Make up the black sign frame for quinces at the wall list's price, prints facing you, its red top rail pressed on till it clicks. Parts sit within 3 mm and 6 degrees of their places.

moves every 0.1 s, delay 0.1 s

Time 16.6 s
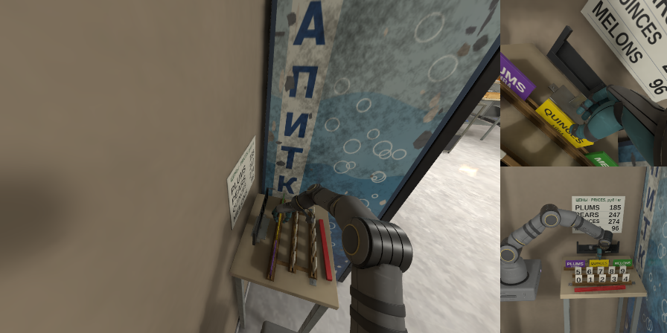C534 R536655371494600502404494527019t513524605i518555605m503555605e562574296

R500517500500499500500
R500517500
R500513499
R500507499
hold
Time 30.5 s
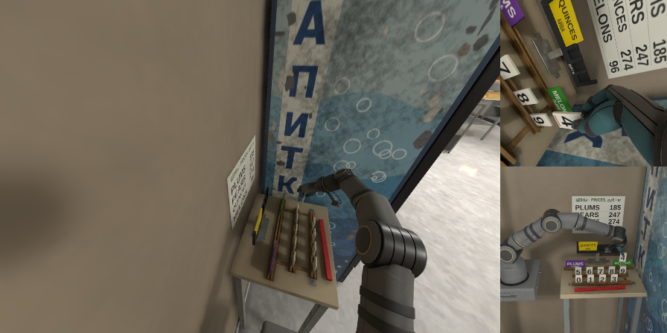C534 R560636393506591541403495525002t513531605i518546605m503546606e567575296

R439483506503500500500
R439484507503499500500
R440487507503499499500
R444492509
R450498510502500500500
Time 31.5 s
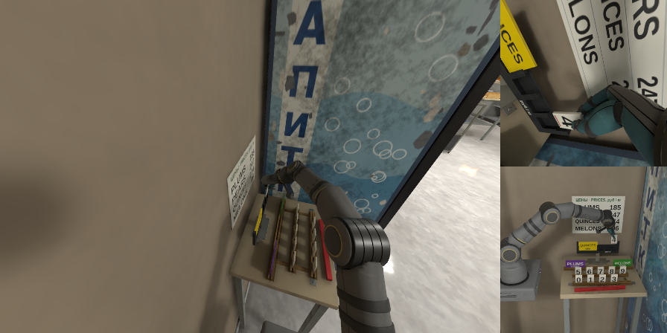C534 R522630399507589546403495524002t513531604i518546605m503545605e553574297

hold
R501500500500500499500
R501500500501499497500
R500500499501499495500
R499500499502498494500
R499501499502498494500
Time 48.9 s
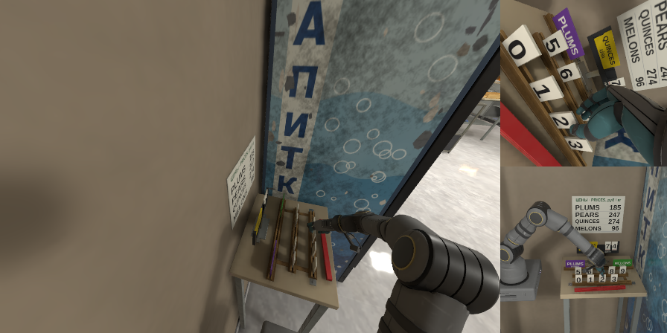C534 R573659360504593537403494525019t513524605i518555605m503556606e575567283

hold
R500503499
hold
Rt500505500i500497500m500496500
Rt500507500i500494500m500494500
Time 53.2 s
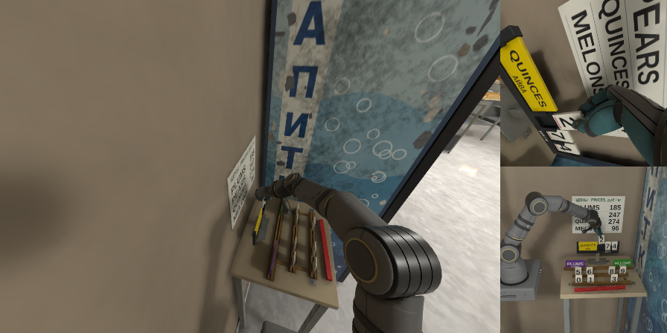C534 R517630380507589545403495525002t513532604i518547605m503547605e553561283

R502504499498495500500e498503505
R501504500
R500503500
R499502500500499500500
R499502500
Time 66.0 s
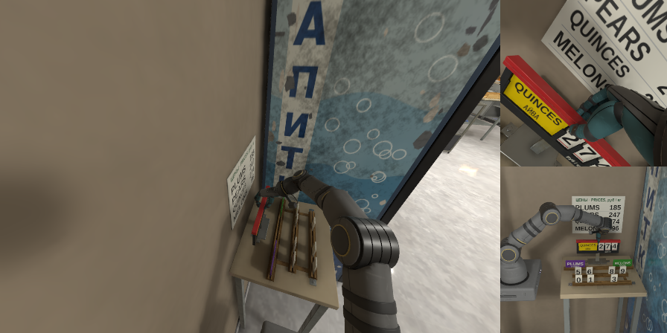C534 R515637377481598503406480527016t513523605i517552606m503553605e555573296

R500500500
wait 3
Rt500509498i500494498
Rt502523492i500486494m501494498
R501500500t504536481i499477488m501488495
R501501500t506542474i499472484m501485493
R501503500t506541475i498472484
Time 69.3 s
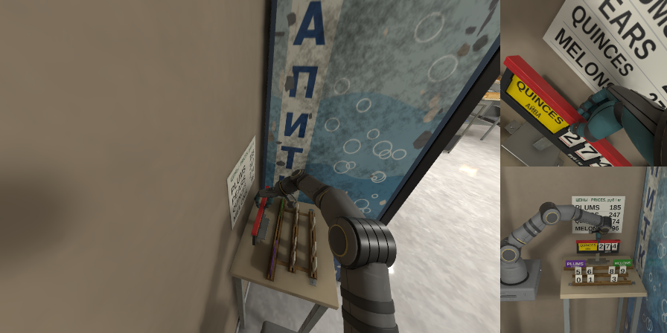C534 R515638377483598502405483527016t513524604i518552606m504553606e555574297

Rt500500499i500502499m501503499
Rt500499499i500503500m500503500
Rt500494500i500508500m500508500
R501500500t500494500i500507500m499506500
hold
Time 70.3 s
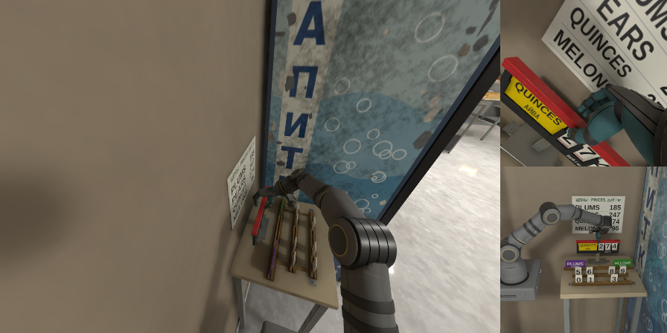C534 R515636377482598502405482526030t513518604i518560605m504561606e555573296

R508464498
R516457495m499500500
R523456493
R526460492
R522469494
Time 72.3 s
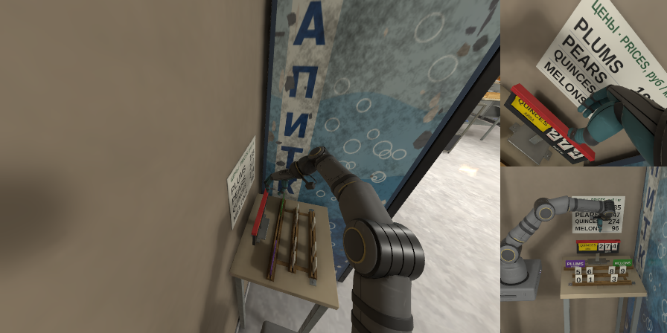C534 R526613373482598502405482527030t513518604i518560605m503561606e558567290

done
